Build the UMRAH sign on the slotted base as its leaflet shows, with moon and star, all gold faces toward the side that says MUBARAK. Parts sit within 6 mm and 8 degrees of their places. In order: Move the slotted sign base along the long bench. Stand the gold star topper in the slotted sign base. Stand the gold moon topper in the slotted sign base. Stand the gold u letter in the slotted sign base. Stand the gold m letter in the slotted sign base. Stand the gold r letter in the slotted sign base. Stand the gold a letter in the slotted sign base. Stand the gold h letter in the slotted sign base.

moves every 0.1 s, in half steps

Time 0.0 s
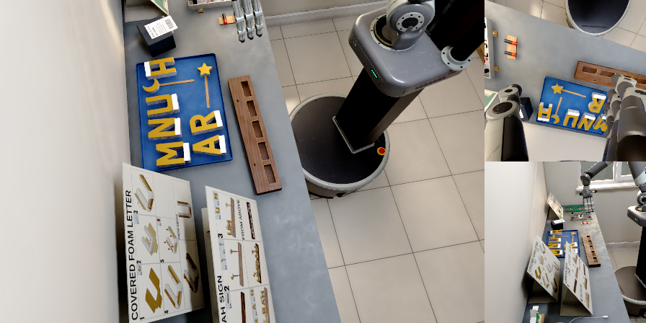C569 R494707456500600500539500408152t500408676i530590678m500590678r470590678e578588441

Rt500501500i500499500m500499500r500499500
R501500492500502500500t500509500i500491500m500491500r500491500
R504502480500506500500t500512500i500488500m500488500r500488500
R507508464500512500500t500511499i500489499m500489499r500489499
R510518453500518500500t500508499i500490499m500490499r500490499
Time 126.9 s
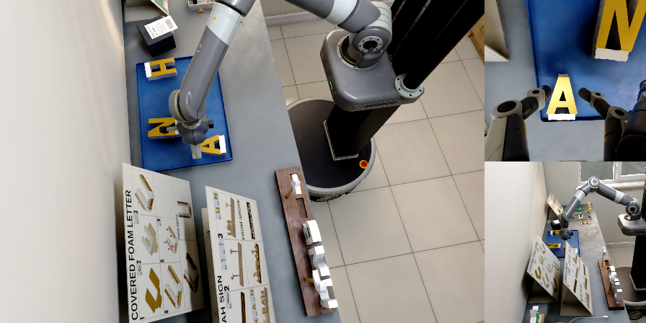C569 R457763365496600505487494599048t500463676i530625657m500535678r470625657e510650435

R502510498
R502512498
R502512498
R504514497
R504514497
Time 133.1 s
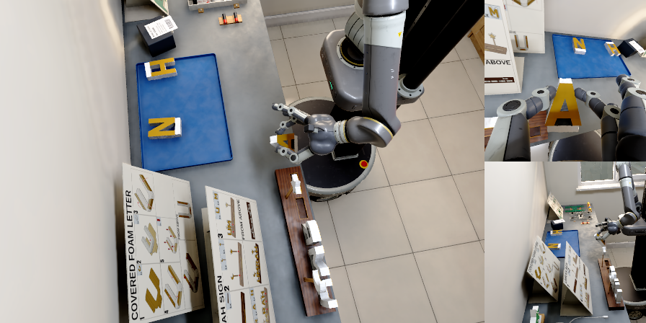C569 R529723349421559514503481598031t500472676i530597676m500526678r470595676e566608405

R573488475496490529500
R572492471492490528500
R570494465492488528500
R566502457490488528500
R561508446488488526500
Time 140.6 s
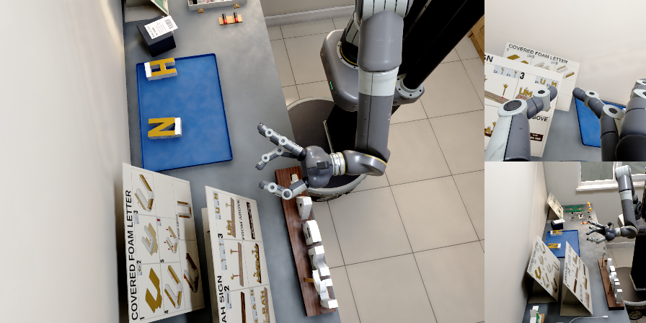C569 R512706317401510487485477596027t500473676i530621660m500524678r470625657e564618384

R402506549538486486500
R405510553538484486500
R410514558538480486500i500503497
R414518562539476488500
R417520567539472490500
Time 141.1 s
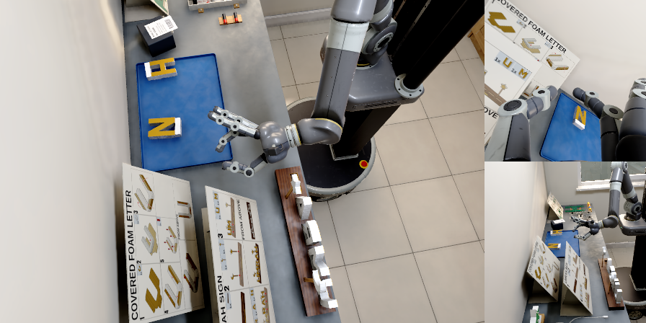C569 R484710333407529479466444575027t500473676i530619662m500524678r470625657e559611406

R418522571539470490500i500503497
R423524577541466490500
R427526578543464491500i500503497
R433526579543462493500i500507494
R437526578543460493500i500507494
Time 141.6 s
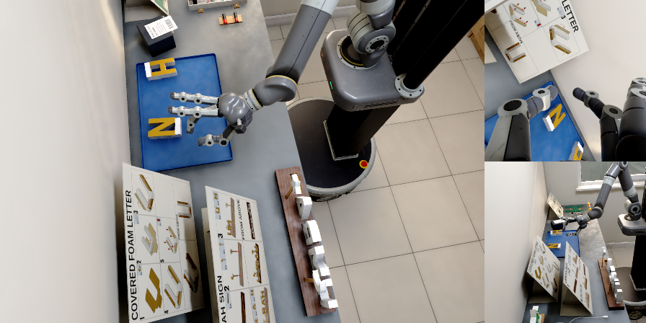C569 R465716351417544467445426538027t500474676i530617663m500524678r470625657e561607421

R443526578543462493500
R449526575543462493500
R450524572542462494500
R453524574541462492500
R457524573543462491500
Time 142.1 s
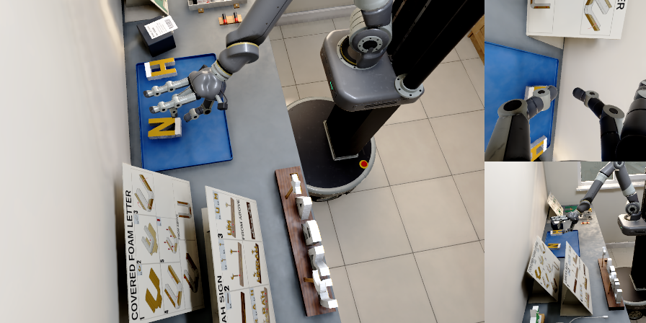C569 R449724373436566462437426477027t500474676i530625657m500524678r470625657e555609434

R458522571543462491500
R462520569541462490500e454532572
R464522570539462488500e456534559
R466524570536462486500
R468524570534462487500
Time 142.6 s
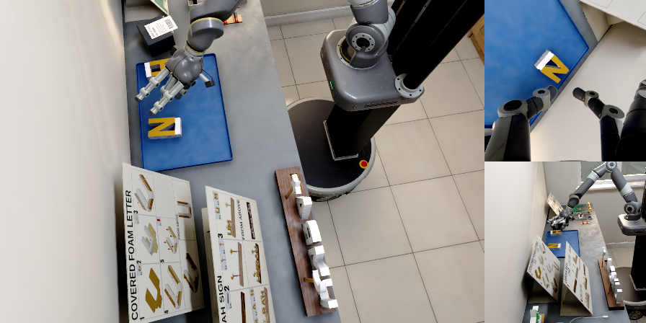C569 R440730392454584470447447434027t500474676i530625657m500524678r470625657e543618452

R468524572532462485500
R469526576532462483500
R470530580530460481500
R470532583527458480500
R473536587525458480500
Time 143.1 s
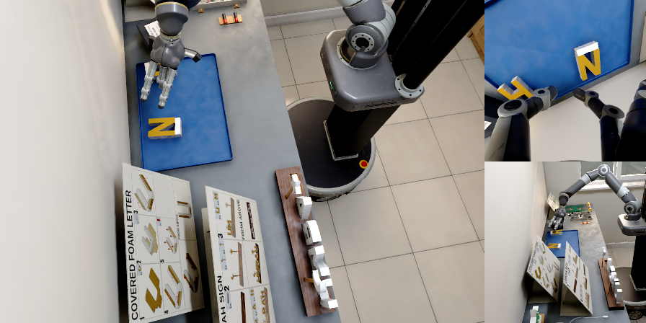C569 R432738413477596483473477407027t500474676i530625657m500524678r470625657e529631460

R475538587521458481500
R478540582515462481500
R480540578512468484500
R484542569508474487500
R488540556504478489500
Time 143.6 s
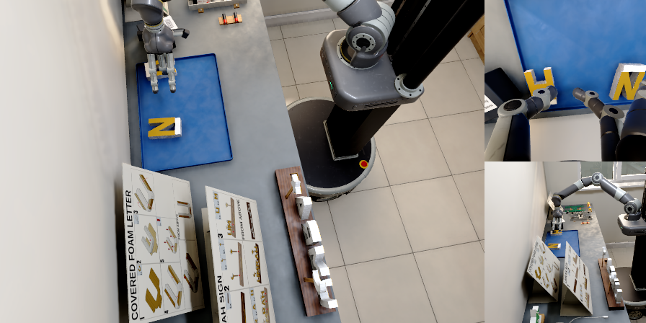C569 R426750439500600494508494401027t500474676i530625657m500524678r470625657e517647463

R493540546505480491500
R495540535503484493500
R495538523501488494500
R498532512501492496500
R499524506502496498500
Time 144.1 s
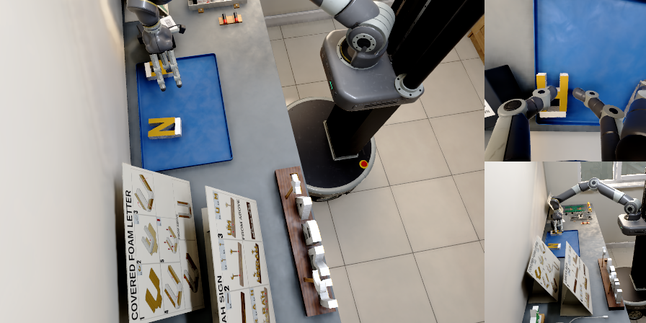C569 R425760447508600496522494403027t500474676i530625657m500524678r470625657e512657464

R500516502
R498508500
R500504500
hold
hold
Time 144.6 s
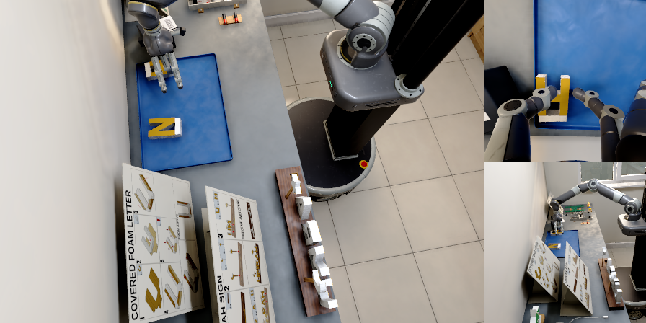C569 R425763448508600496522495403027t500474676i530625657m500524678r470625657e511659464

R498504500
R498510498
R498514498
R498514500
R500512500
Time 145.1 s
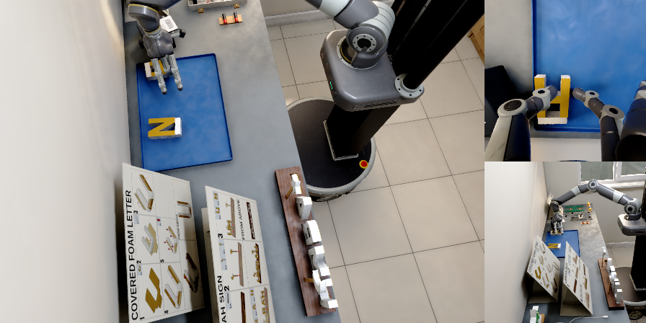C569 R425765448508600496522495403027t500474676i530625657m500524678r470625657e510661464

R500512498
R500514498
R498514500
R500514500
R500512498e499510508
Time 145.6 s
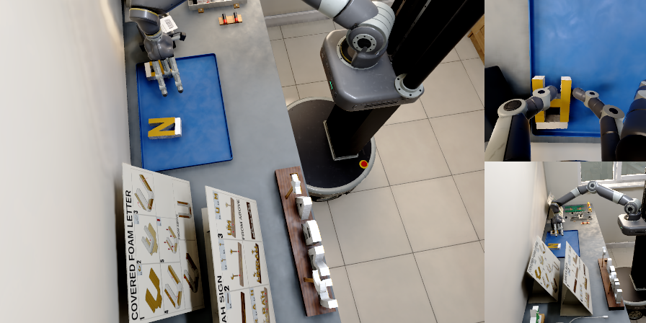C569 R424769448508600496522495403027t500474676i530625657m500524678r470625657e509663464

R500512498
R500510500
R502508498
R502506498
hold
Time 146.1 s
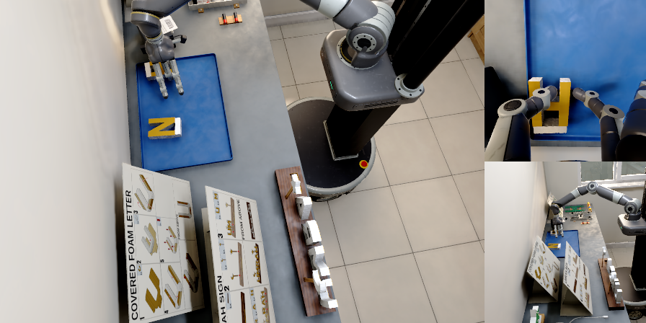C569 R424772447508600496522495403027t500474676i530625657m500524678r470625657e509664464

hold
Rt500504500m500496500
Rt500505500m500495500
Rm500495500
Rt500505500m500495500
Rt500505500m500495500
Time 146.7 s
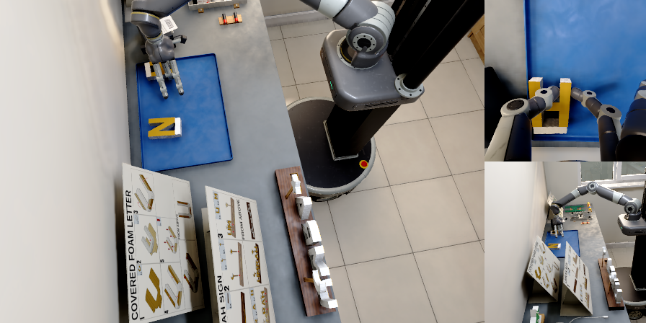C569 R424772447508600496522495403018t500478676i530625657m500519678r470625657e509665464

Rm500495500
Rt500502499i500499501m500496498r500499501
Rt500501499i500497503r500497503
Ri500495504r500495504
Ri500495504r500495504
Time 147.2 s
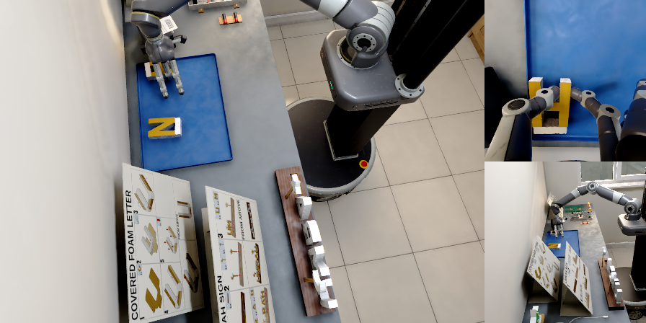C569 R424772447508600496522495403016t500479676i530620661m500518678r470620661e509665464

hold
Ri500495504m500497499r500495504
Ri500495504r500494504
hold
R500494500
R500484500
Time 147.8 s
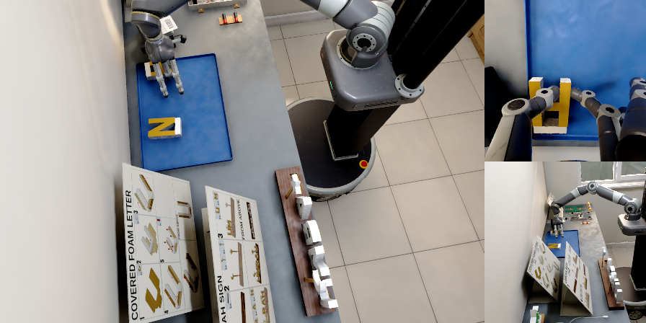C569 R424771447508600497522495403016t500479676i530614665m500518678r470613666e509664464

R500472500
R502462500
R502450500
R504444499
R506444501
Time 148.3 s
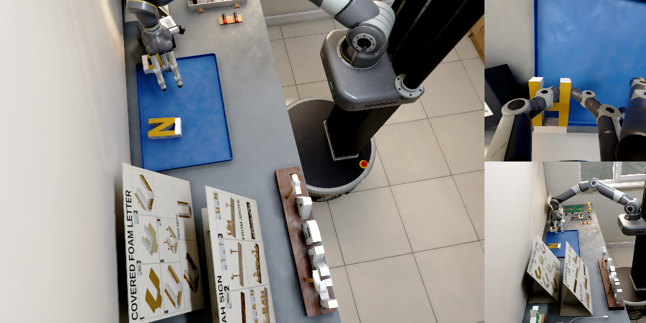C569 R425759447508600496522495403016t500479676i530614666m500518678r470613666e512658464

R508450501
R506460501
R504472499
R502488500
hold
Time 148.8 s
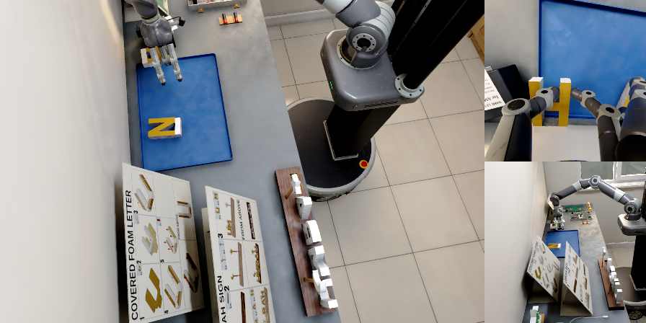C569 R426751447508600496522495403016t500479676i530614666m500518678r470613666e514652464

R500500500
hold
R502498500t500503499i500499500m500496499
R504488497502498500500t500505498i500496502m500493498r500495504
R507478493506496499500i500493505m500492498r500493505
R517472481512490498500t500506498i500492505r500492505
R527470467517486495500i500492505m500492497r500492505
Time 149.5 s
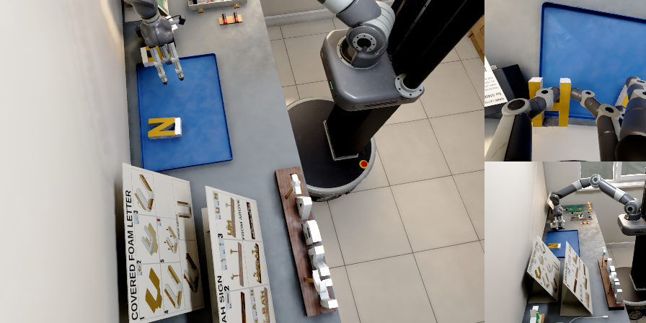C569 R428747445509600501526499404015t500479675i530608669m500517678r470607670e515648461

R537468450521482493500i500493504r500492505
R545468436525476492500i500493504r500492504
R553472425525474492500i500493503e513464439
R559476420525474492500e513468439
R561480420525472490500i500496502r500497501
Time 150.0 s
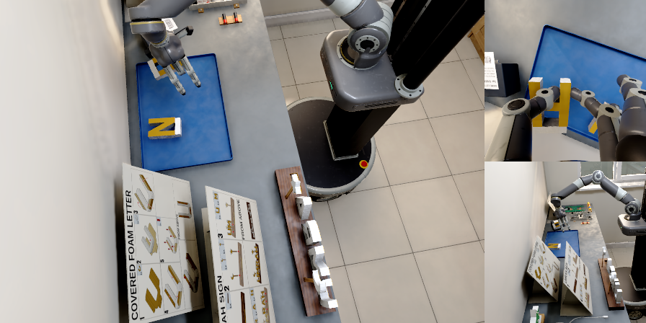C569 R441739428512596525547517413014t500480675i530597675m500517678r470597675e519638446

R563484420523472490500
R567488419523472490500
R569488423523472492500
R571490424523472492500
R572492428521472493500e518486445
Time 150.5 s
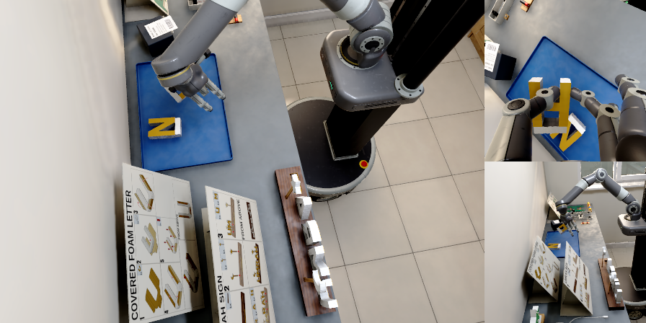C569 R458735409509588546568529432014t500480675i530596676m500517678r470595676e524630427

R573494432521470493500e518488449
R573496436521470495500e520488446
R574496440521470495500
R574496444519470495500
R573496450520472497500
